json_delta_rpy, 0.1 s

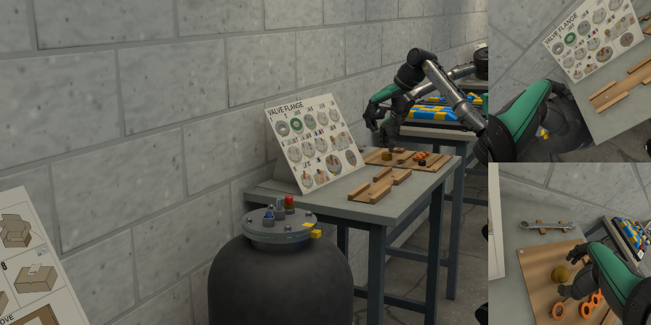R 602 -58 52, 0 0 -100, 79 -61 0, 54, tips 15 12 125, 24 81 125, 6 81 125, -10 40 66, -21 39 59. L 339 399 231, 0 -1 -100, -99 -17 1, 44, tips 15 -17 125, 24 -76 125, 6 -77 125, -10 -40 66, -22 -39 60. Base. Camera -521 1813 567, 69 -68 -26, -71 -71 -3

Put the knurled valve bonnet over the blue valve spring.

{"right": {"position": {"x": 0.8, "y": 0.0, "z": -7.7}}}
